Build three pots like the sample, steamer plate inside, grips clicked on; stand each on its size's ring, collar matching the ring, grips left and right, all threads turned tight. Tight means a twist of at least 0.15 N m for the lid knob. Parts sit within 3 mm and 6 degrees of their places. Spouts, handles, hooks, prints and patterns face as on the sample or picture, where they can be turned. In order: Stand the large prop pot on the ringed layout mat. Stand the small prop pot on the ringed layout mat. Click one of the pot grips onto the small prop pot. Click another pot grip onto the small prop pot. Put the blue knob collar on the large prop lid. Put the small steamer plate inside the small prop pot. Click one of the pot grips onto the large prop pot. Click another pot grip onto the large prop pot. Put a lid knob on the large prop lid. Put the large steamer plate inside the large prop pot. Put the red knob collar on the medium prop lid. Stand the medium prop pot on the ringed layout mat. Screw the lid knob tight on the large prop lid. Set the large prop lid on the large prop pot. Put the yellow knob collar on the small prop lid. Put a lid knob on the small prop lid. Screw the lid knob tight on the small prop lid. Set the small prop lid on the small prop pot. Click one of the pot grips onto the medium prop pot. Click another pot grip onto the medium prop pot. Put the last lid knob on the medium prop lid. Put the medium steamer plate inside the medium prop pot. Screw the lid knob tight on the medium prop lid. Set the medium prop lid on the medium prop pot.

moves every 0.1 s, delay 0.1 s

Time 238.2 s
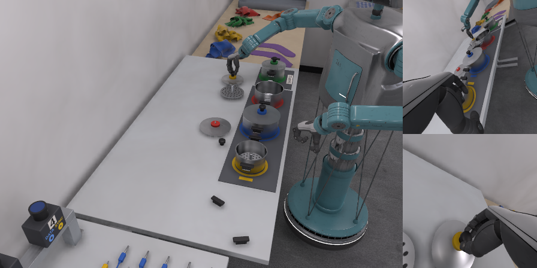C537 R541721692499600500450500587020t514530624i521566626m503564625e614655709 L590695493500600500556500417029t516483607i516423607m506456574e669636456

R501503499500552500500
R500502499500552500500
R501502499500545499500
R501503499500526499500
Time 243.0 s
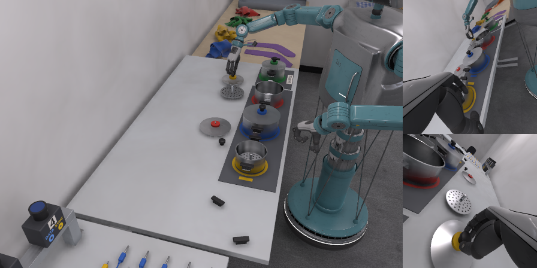C537 R541721692500600500444500417020t516528624i522565625m504562625e618648713 L590695494500600500556500417029t516483607i516423607m506456574e669635456

R501503501500526500500t501517495i499489497m500494498
R501503501501535500500t502521493i498487496m501493497
R501503501500534500500t503523492i498485495m501492497
R501503500499530500500
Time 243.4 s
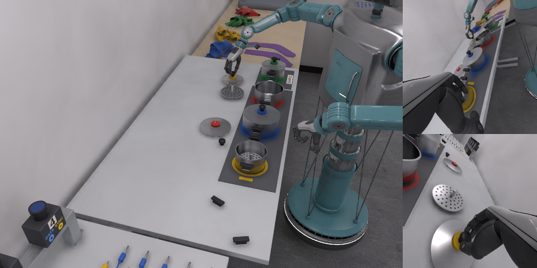C537 R541721692500600501418501442020t515528623i521565625m504562625e622643716 L590695493500600500556500417029t516483607i516423607m506456574e669635456

R501503500499527500500
R501503499500526500500
R501503499500527499500
R501503499500528499500
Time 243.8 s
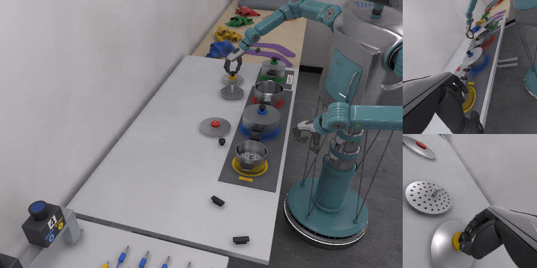C537 R541721692500600500403500478020t515528623i521565625m504562625e625639718 L590695494500600500556500417029t516483607i516423607m506456574e669635456

R501503499500528500500
R501503499500532500500
R501503499500541500500
R500503500500549500500
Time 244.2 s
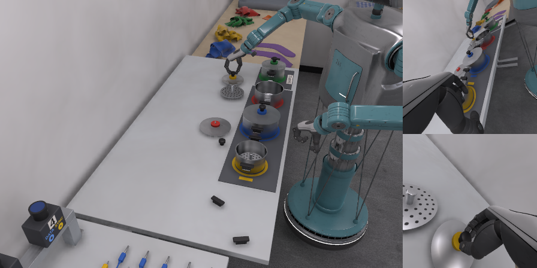C537 R541721692500600500402500522020t515528623i521565625m504562625e624640718 L590695494500600500556500417029t516483607i516423607m506456574e669635456

R500503500500552500500
R500503500500552500500e474530479
R500503500500552500500
R500503499501553500500
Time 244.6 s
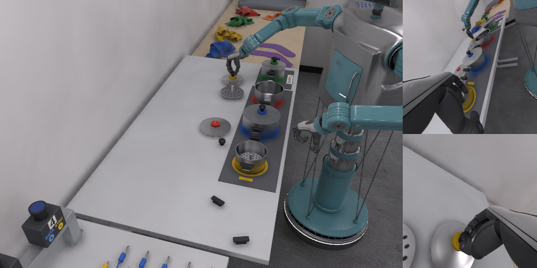C537 R541721692500600499442500582020t515528624i521565625m504562625e617651712 L590695494500600500556500417029t516483607i516423607m506456574e669635456

R500502499501553500500
R500502499500552499500
R500503499500552499500
R501503499500545499500
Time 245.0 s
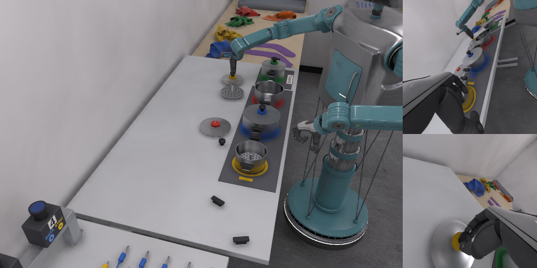C537 R541721692500600500514500599020t515528624i521565625m504562625e605662699 L590695494500600500556500417029t516483607i516423607m506456574e669635456

R501502499501525500500
R501502499501508500500
hold
hold
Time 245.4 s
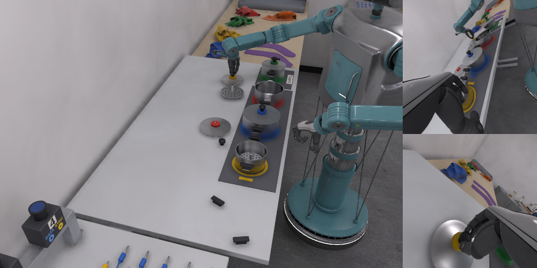C537 R541721692500600500544500590020t516528624i521565625m504562625e599665690 L590695494500600500556500417029t516483607i516423607m506456574e669635456

hold
R500502500500498500500t501514496i500491497m500495498
R500502500499497500500t500502500i500498500m500499500
Rt500499500i500501500m500501500
R500501500500498500500t500499500i500501500m500502500
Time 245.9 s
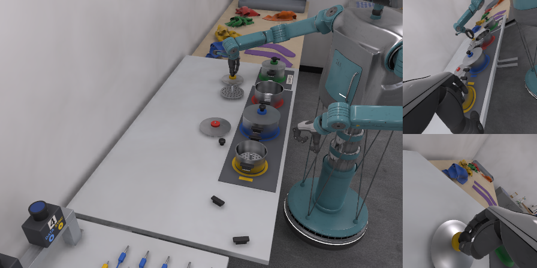C537 R541721692500600500542500591022t516527624i521566625m504563625e599665690 L590695494500600500556500417029t516483607i516423607m506456574e669635456

R500500499500493500500t500499500i500502500m500502500
R499500499500486500500t500498500i500502500m500503500e505494510
R499500500500472500500t499494500i500507500m500509500
R500500501500458500500
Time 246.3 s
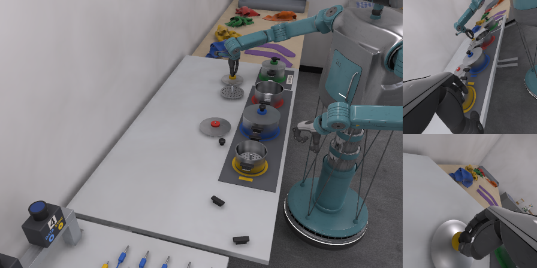C537 R541721692500600500528500596027t516525624i521568625m504566625e601664693 L590695494500600500556500417029t516483607i516423607m506456574e669635456

R501500500500450500500i500504500
R501500500500449500500
R500500500500450500500i500499500
R500500500500450499500
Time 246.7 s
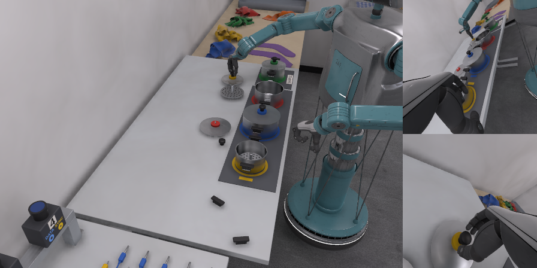C537 R541721692500600501458499591038t515520624i521574625m504573625e611658706 L590695494500600500556500417029t516483607i516423607m506456574e669635456

R500500500499449500500
R500499501499449500500
R500499501499450500500
R500500500499453500500
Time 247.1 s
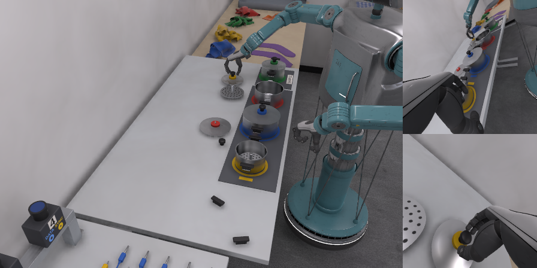C537 R541721692500600501408500539038t515520624i521573625m504573625e622645716 L590695494500600500556500417029t516483607i516423607m506456574e669635456

R499500501499460500500
R498499502499469500500
R498499502500473501500
R499499500500476501500
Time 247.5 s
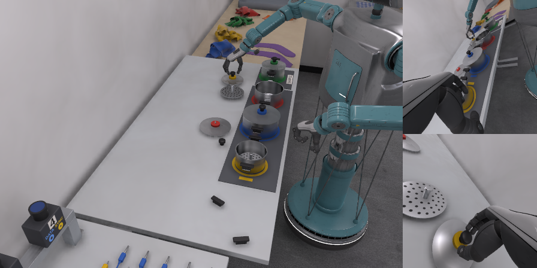C537 R541721692501600500401501485038t515520624i521573625m504573625e625639718 L590695494500600500556500417029t516483607i516423607m506456574e669635456

R499500500500485501500
R500500500500494500500
hold
R500500500
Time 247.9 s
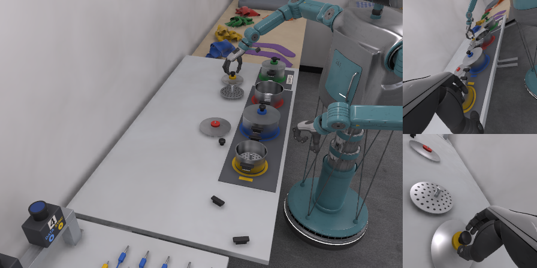C537 R541721692500600500405500467038t515520624i521573625m504573625e625639718 L590695494500600500556500417029t516483607i516423607m506456574e669635456

R500500500500499500500t500502500i500499500m500498500
R500501500500492500500t500504500i500496500m500495500
R501501500500484500500
R500501500500477499500t500503500i500496500m500495500
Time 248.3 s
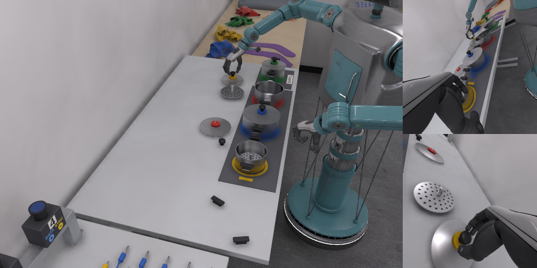C537 R541721692500600500408500460032t515523624i521570625m504570625e625640718 L590695494500600500556500417029t516483607i516423607m506456574e669635456

R500500500500472499500t500503500i500496500m500495500
R500499499500469500500m500495500
R500499499500472501500t500503500i500496500m500495500
R500500500500477501500t500503500i500496500m500495500e487511492
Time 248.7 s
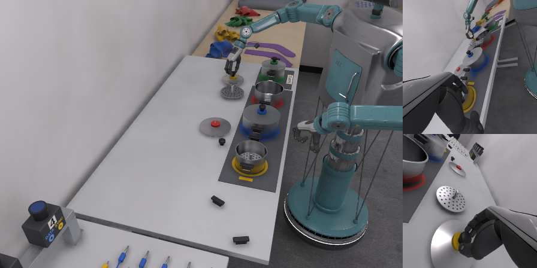C537 R541721692500600500431500428025t515525624i521567625m504564625e622644716 L590695494500600500556500417029t516483607i516423607m506456574e669635456

R500500500500485500500t500498500i500501500m500495500
R500500500500492500500t500506499i500497499m500499499
Rt501517496i500491497m501497498
Rt501520495i499489497m501496498
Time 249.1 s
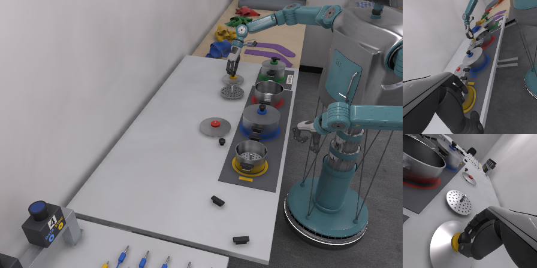C537 R541721692500600500446500416023t516526624i521565625m504562625e618648713 L590695494500600500556500417029t516483607i516423607m506456574e669635456

Rt501517495i499490497
R500500501500502500500t501517495i499488497m500493497
R500502501
R500503500t501518495
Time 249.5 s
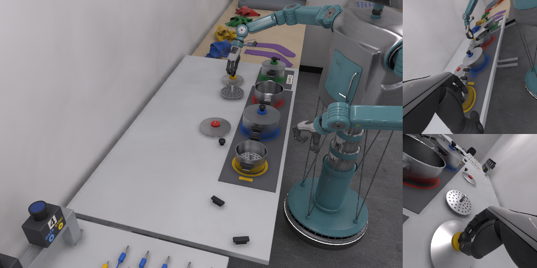C537 R541721692500600500444500417021t515528624i521565625m504562625e618648713 L590695494500600500556500417029t516483607i516423607m506456574e669635456

R500504500501510500500
R500504500501526499500t502521493i499486495m501492497
R500504501500536499500t502525491i499484494m501491496
R501504501500534500500m500491497
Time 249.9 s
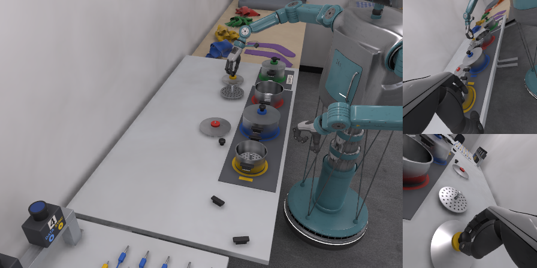C537 R541721692500600501426501432020t515528624i521564625m504562625e621645715 L590695493500600500556500417029t516483607i516423607m506456574e669635456

R501504500500529500500
R501504500500526500500
R501504500500525500500
R501504500500526500500
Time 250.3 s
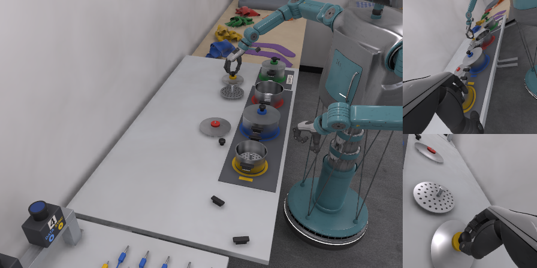C537 R541721692500600501405500468020t515528624i521564625m503562625e624640718 L590695493500600500556500417029t516483607i516423607m506456574e669635456

R501504500500528500500
R501504500499528500500
R501504500499531500500
R501504500500540499500
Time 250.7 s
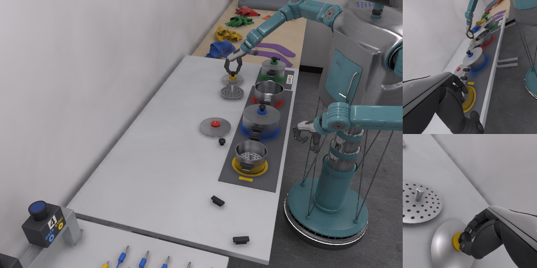C537 R541721692500600500400500507020t515528624i521564625m503562625e625639718 L590695494500600500556500417029t516483607i516423607m506456574e669635456

R500504499500548499500
R500503499500552500500
R500503499500553500500e474530479
R500503499500553500500
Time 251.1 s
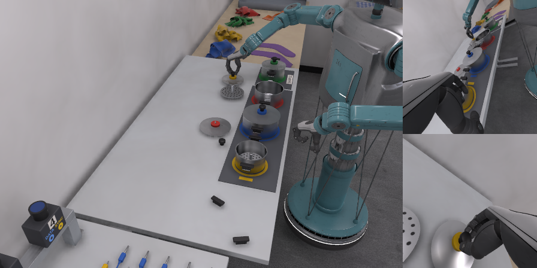C537 R541721692500600500427500568020t514528624i521564625m503562625e620648714 L590695494500600500556500417029t516483607i516423607m506456574e669635456

R500503499501552500500
R500503499501552500500
R500503499500553499500
R500503499500553500500
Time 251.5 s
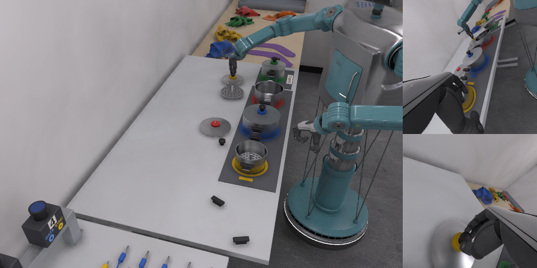C537 R541721692499600500493500600020t514528624i521564625m503562625e608659703 L590695493500600500556500417029t516483607i516423607m506456574e669635456

R500503499500546500500t504524492m501491496e475510468
R501503498500527500500
hold
R500503499
